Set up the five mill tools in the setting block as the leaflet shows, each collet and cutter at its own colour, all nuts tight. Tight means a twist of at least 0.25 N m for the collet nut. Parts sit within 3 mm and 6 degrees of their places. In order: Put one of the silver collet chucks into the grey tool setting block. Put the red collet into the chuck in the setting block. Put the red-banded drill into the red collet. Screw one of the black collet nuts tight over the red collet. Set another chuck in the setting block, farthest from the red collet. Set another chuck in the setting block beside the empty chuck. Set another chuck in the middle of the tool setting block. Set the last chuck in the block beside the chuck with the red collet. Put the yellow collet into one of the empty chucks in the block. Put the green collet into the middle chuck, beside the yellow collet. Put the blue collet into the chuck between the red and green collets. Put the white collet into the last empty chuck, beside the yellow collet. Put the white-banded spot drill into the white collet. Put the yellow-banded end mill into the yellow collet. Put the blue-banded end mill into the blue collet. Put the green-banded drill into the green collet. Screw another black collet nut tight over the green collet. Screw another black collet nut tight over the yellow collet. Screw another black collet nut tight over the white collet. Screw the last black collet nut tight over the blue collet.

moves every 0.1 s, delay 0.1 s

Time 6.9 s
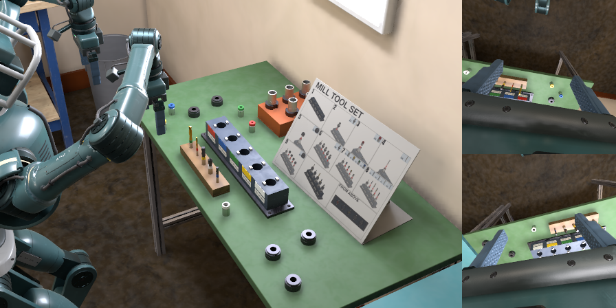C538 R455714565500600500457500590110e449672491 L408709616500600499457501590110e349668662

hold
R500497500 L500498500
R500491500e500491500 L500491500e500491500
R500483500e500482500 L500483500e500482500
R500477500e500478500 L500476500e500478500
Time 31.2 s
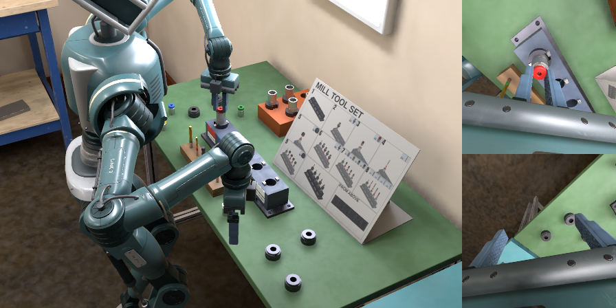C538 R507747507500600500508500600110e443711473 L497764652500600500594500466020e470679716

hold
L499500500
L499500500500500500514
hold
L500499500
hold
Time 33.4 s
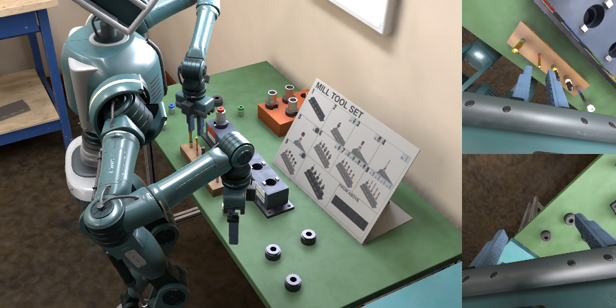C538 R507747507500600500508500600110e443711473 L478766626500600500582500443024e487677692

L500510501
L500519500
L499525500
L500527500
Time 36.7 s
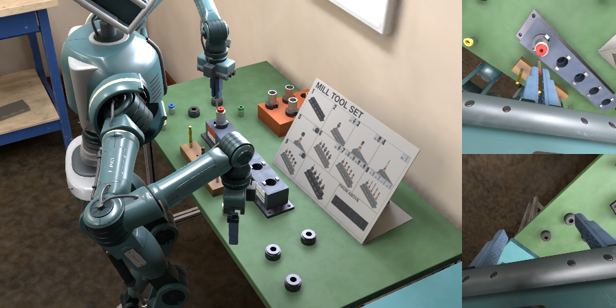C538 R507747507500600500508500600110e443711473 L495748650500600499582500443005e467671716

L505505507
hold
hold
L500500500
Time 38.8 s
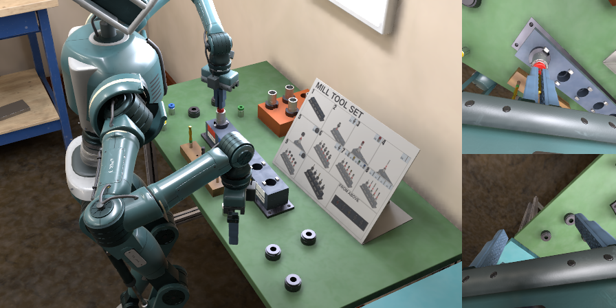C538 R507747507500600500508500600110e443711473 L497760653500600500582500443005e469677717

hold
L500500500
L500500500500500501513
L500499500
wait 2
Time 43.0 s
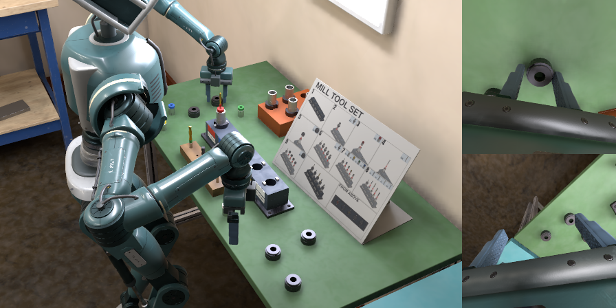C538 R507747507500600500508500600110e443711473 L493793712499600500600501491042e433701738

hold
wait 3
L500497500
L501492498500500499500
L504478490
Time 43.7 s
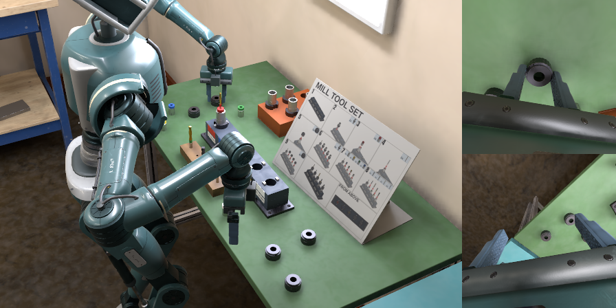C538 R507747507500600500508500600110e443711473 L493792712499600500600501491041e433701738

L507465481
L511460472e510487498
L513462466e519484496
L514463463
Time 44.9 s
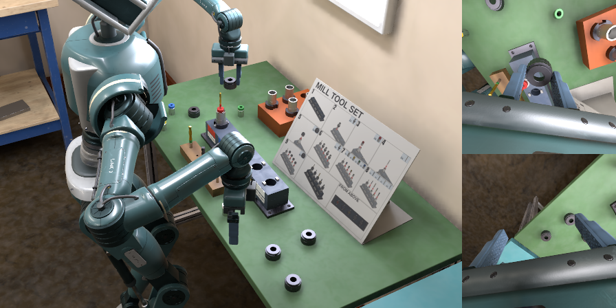C538 R507747507500600499508500600110e443711473 L504747667500600500600500491041e457683727

L481477465500499500500
L483493475
L488506485
L495507493
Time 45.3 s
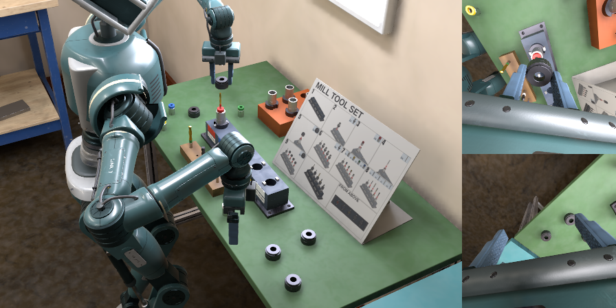C538 R507747507500600500508500600110e443711473 L497740654500600500600500492041e463676721

hold
hold
L500507499
L501514498
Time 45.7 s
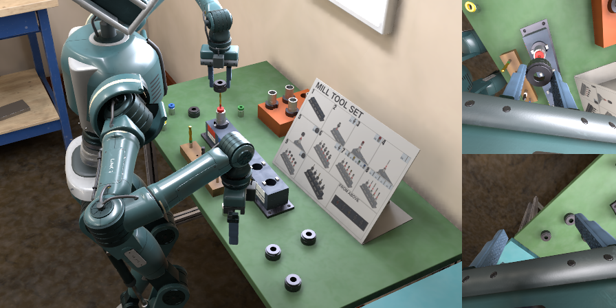C538 R507747507500600500508500600110e443711473 L497742653500600500600500492041e464677720

L501518498
L500519499
L499520500
L499520500
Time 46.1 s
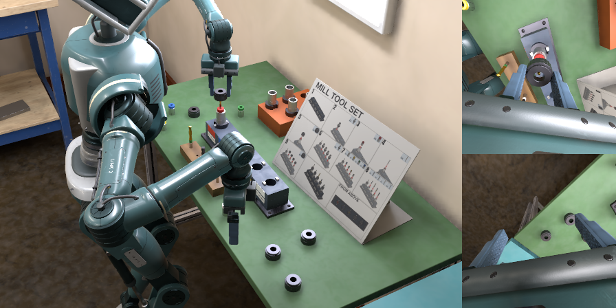C538 R507747507500600500508500600110e443711473 L497750652500600500600500492041e466680720

L500518500
L500515500
L500508500
hold
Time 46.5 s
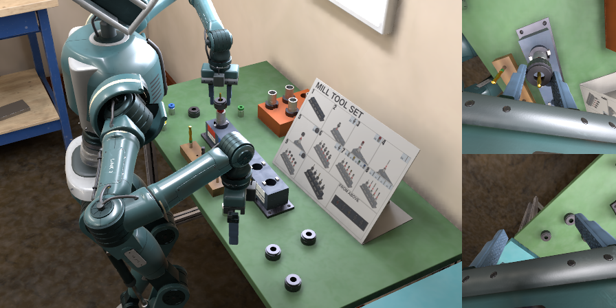C538 R507747507500600500508500600110e443711473 L497758653500600500600500492041e468684720

L500500500
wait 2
L500503501
L501507501500501500500
L501509501e502500498
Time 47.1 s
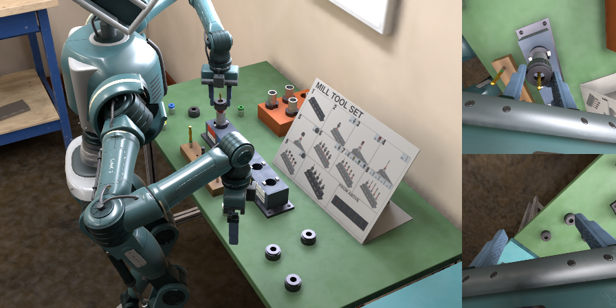C538 R507747507500600500508500600110e443711473 L497759653500600500600500492041e468685720

L500508500e502502499
L500505500e501502500
hold
L500500500
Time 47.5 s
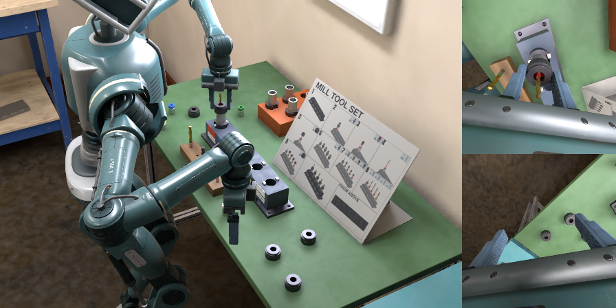C538 R507747507500600500508500600110e443711473 L497762653500600500600500491041e469686719

hold
hold
L500501500
L500503500500502500500
L500503500500513500500
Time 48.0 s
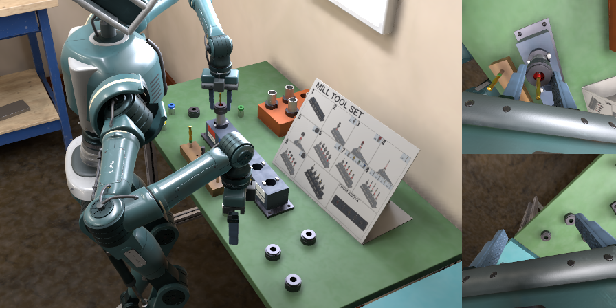C538 R507747507500600500508500600110e443711473 L497762653500600500600500491041e469686719

L500502499500526500500
L500501499500539500500
L500501500499547500500
L500501500499551500500e499500500
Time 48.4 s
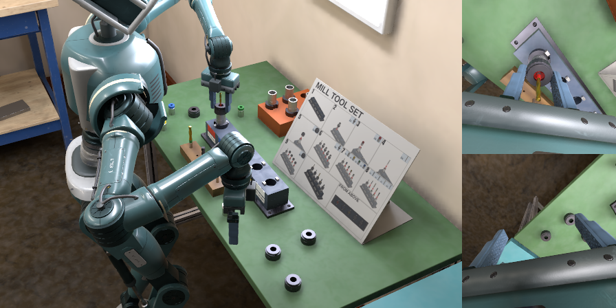C538 R507747507500600500508500600110e443711473 L497763653500600501586500449041e470686719

L500501499500552500500
L500502499500553500500
L500501500499552501500
L500501500499552501500e500501499
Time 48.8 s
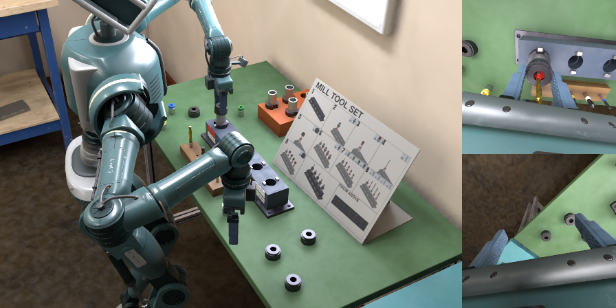C538 R507747507500600500508500600110e443711473 L497763653501600500525500403041e469687719

L500502499500552500500
L500502499500552500500
L500501499500552501500
L500502499499552501500e500501500
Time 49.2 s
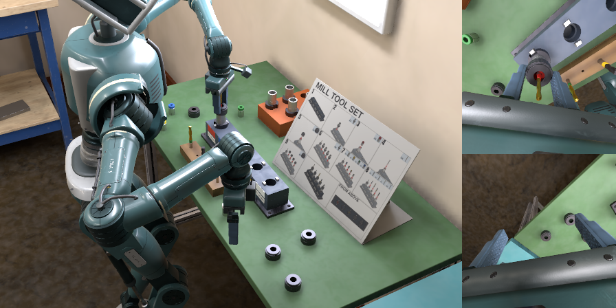C538 R507747507500600500508500600110e443711473 L497763653501600500450501414041e469687720

L500502499499552501500
L499502500500552501500
L499502500500553501500e500500500
L500502499500553501500
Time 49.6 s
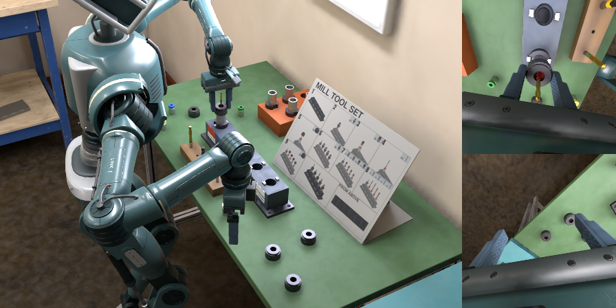C538 R507747507500600500508500600110e443711473 L497763653500600500404500474041e469687720

L500502499500552500500
L499502499500552500500
L499502500500553501500e501500499
L499502500500553501500
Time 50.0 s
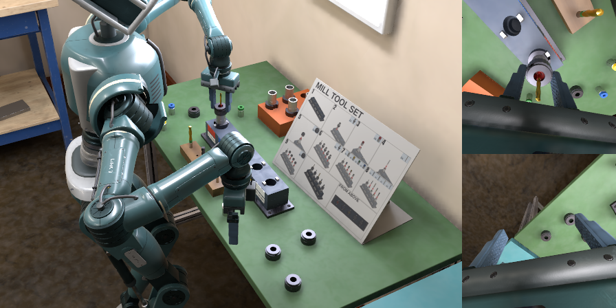C538 R507747507500600500508500600110e443711473 L497763653501600500413501549041e469688720

L499502500500552500500
L499502499500553500500
L499502499501552500500e502499498
L500502500501552500500
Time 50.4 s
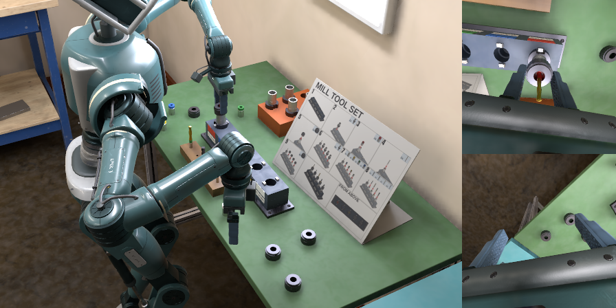C538 R507747507500600500508500600110e443711473 L497763653500600500474500596041e469688720

L500502500500552501500
L499502500500552501500
L499502500500551500500e500499500
L500502500500544500500
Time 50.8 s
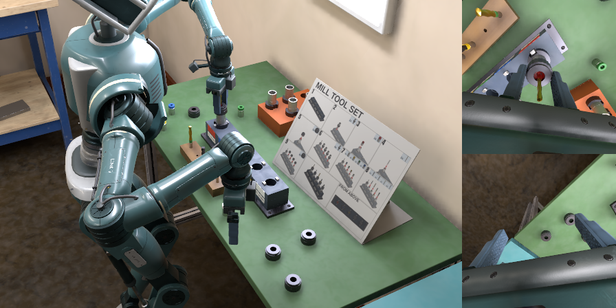C538 R507747507500600500508500600110e443711473 L497763653500600500549500587041e469688720

L500502500500533500500
R500500500 L500502500500519500500
hold
hold
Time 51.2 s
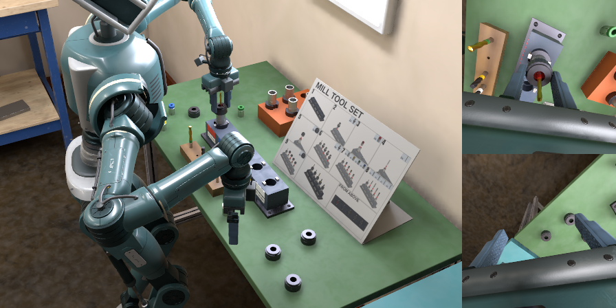C538 R507747507500600500508500600110e443711473 L497763653500600500580500561041e469688720

hold
L500500500
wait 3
L500501500500487500510
L499502499500472500500
L499501499500460500500
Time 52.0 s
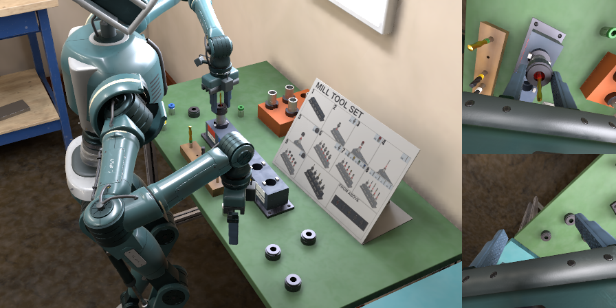C538 R507747507500600500508500600110e443711473 L497763653500600500575500566045e469688720

L500500500500452500500e500500500
L500500500500448499500
L500500500500447499500e499497501
L500500500499448500500
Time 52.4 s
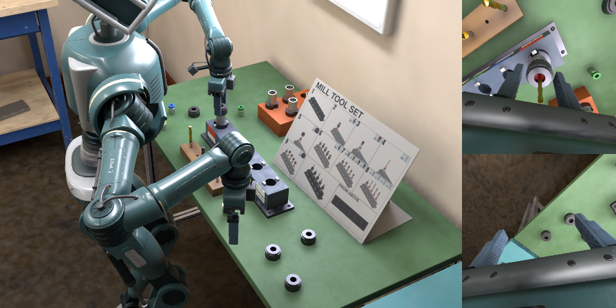C538 R507747507500600500508500600110e443711473 L497763653500600500516500599051e469688720

L500500500500448500500
L500500500500447500500e500499500
L500500500500447500500
L500500500500448500500
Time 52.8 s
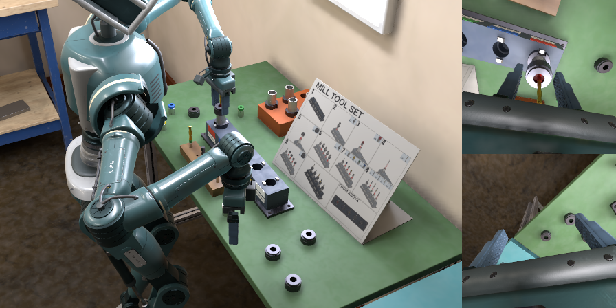C538 R507747507500600500508500600110e443711473 L497763653500600500441500580051e469688720

L500501500500447500500e500499500
L500500500500447499500
L500500500500447499500
L500500500500447500500e500498500
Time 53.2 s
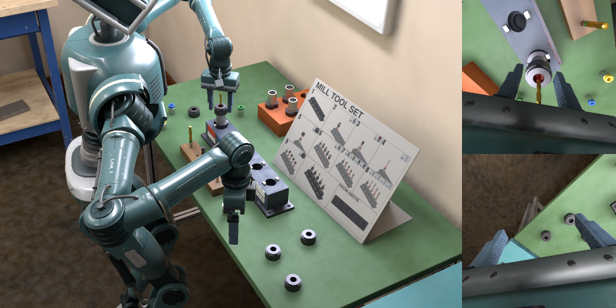C538 R507747507500600500508500600110e443711473 L497763653500600500401500514051e469688720

L500500500500447500500
L500500500500448500500
L500500500500448500500
L500500500500447500500e500498500
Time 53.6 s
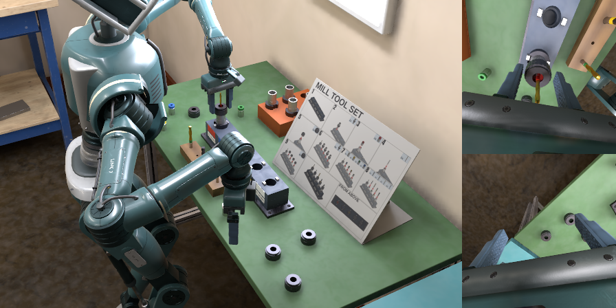C538 R507747507500600500508500600110e443711473 L497763653500600500420500440051e469688720

L500500500500447500500
L500500500500448500500
L500500500500448500500
L500500500500447500500e500498500
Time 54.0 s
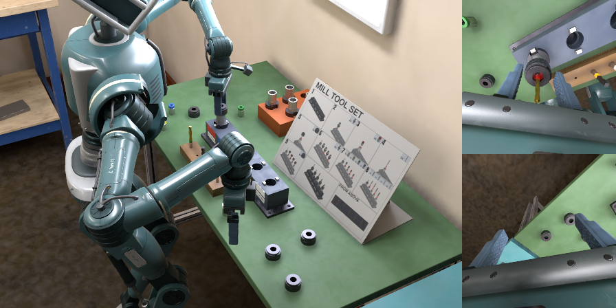C538 R507747507500600500508500600110e443711473 L497763653500600500487500401051e469688720

L500500500500447499500
L500500500500447499500
L500501500500449500500e500498500
L500500500500456501500
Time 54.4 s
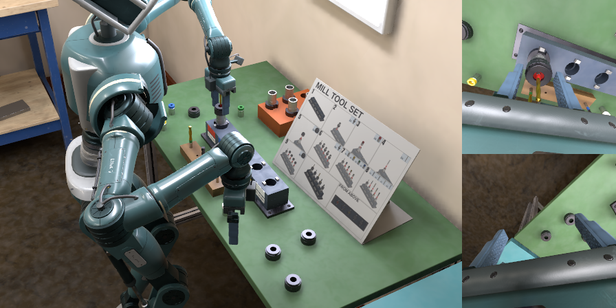C538 R507747507500600500508500600110e443711473 L497763653501600500563499422051e469688720

L500500500500469500480
L500500500500495500500
L500500500500520500500
L500500500500538500500
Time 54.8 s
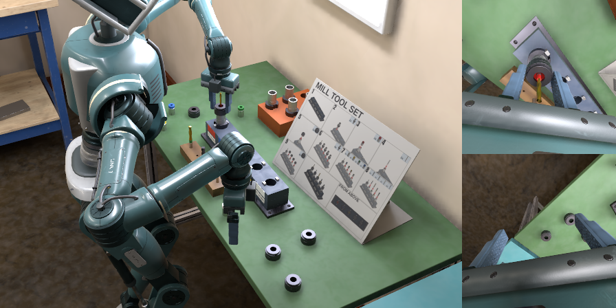C538 R507747507500600500508500600110e443711473 L497763653500600500589500454041e469687720

L500500500500549500500e501499498
L500500500500553500500
L500500500500553500500
L500500499500552500500
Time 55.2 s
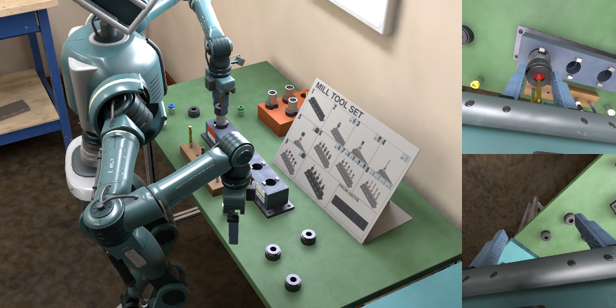C538 R507747507500600500508500600110e443711473 L497763653500600500541500409041e469687720

L500500499500553500500e501499499
L500500499500553500500
L500500499500553500500
L500500499500553500500
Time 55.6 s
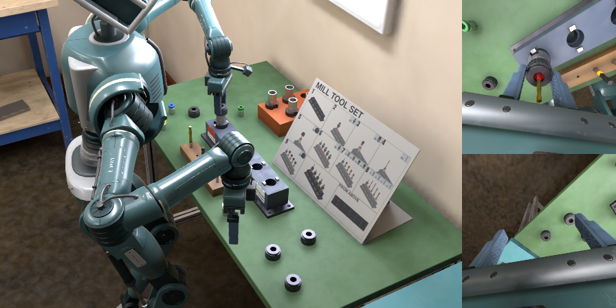C538 R507747507500600500508500600110e443711473 L497763653500600500464500407041e469688720

L500500499500553500500e500499500
L500500499499553500500
L500500498499553501500
L500500499500553501500
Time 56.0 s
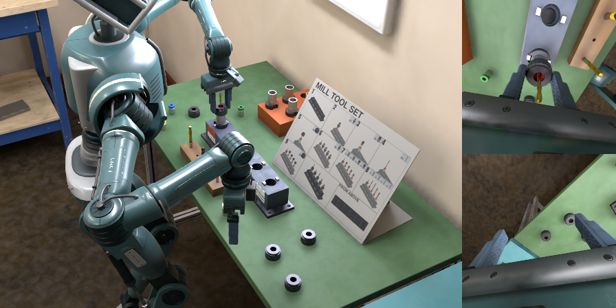C538 R507747507500600500508500600110e443711473 L497763653500600500408500460041e469688720

L499500499500553500500e500497499
L499500499500553500500
L500500499500553500500
L500500499500553501500
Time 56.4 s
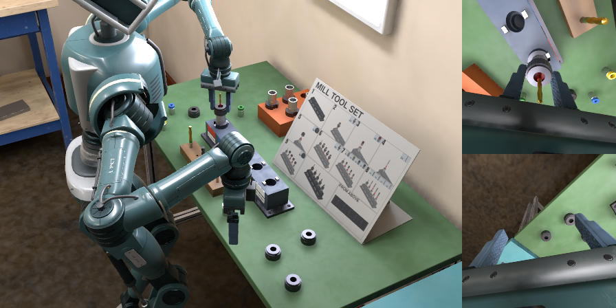C538 R507747507500600500508500600110e443711473 L497763653501600500407501538041e469688720

L499500499500553501500
L499500499500553500500e500499500
L499500499499552500500
L499500499500553501500
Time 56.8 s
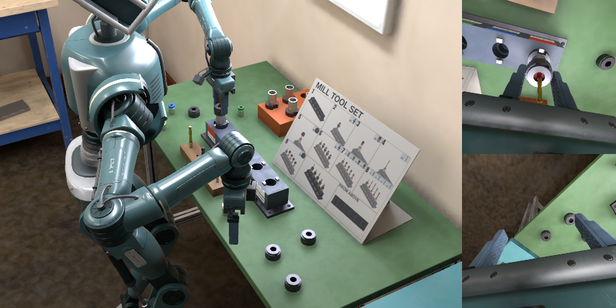C538 R507747507500600500508500600110e443711473 L497763653501600500462500593041e469688720

L499500499500553501500
L499500499500553501500e500498500
L499500499499551501500
L499500499500544501500
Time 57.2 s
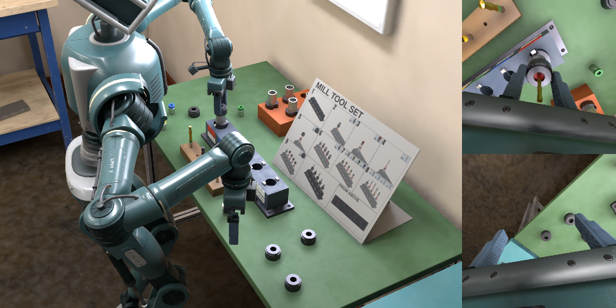C538 R507747507500600500508500600110e443711473 L497763653500600500540500592041e469688720

L499500500500534500500
L499500500500519500500
L499500500500506500500
hold
